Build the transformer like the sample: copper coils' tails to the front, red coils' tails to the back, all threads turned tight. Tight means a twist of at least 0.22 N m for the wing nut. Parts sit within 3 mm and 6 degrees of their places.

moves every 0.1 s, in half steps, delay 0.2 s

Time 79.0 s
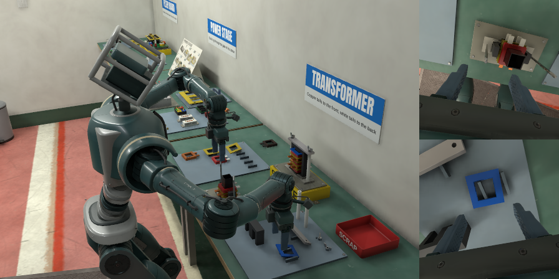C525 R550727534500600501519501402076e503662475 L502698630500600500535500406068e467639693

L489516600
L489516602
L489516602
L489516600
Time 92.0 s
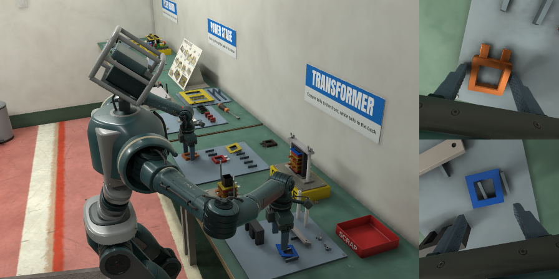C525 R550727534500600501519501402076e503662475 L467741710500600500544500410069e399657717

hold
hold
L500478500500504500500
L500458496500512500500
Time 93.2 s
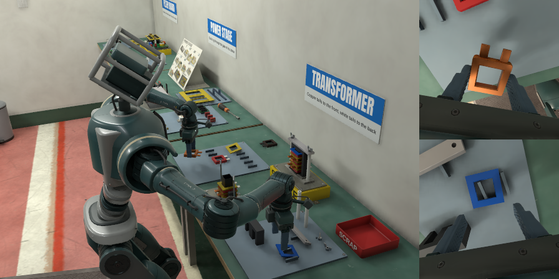C525 R550727534500600501519501402076e503662475 L472727688500600500473500404058e404656718

L518478418498568501500
L518478418498568501500
L520478418500568500500
L520478418500568500500e585478483
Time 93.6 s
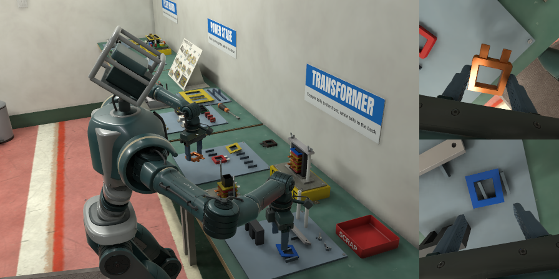C525 R550727534500600501519501402076e503662475 L476722670499600500428499431058e418653718

L520478418500570500500
L520476418500570500500
L520478418498568501500
L520478418498568501500
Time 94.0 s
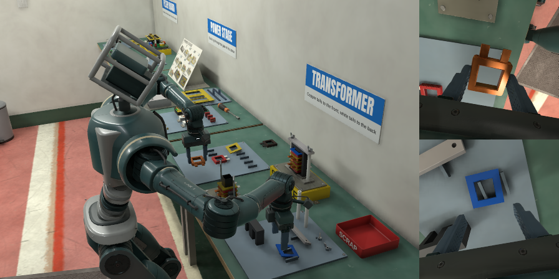C525 R550727534500600501519501402076e503662475 L481717651500600501402500479058e437649713

L520478418498568501500
L521478419500568500500
L526478422499568498500e570482442
L532482426497568499500e561484441
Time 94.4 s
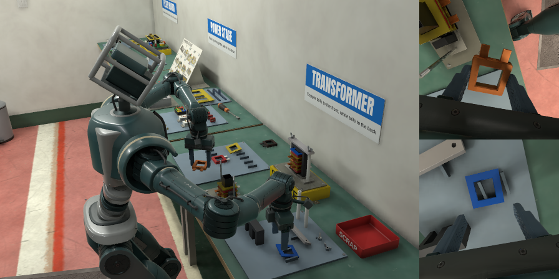C525 R550727534500600501519500402076e503662475 L485712633499600500405499531058e456647704

L544486434498570501500
L556490445500568500500
L572498464500562500500
L582506486499554498500
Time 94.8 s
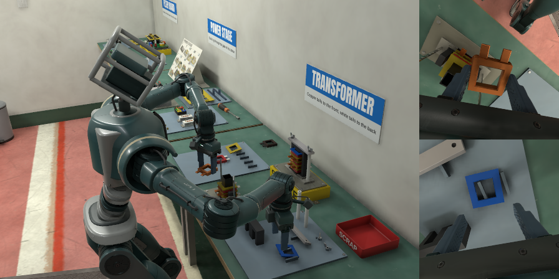C525 R550727534500600501519501402076e503662475 L493708617499600500434500575058e470644690

L569510502499536498500
L547510510500518500500
L522504509
L506500504499502498500
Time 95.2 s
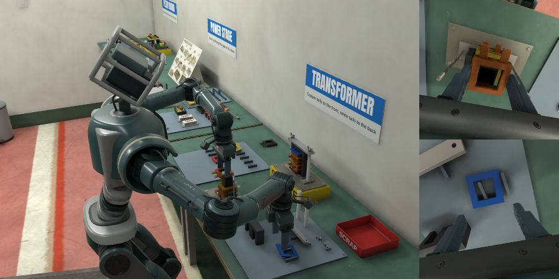C525 R550727534500600501519501402076e503662475 L508710614499600500463500593058e477647682

hold
hold
L500506500
L499514498
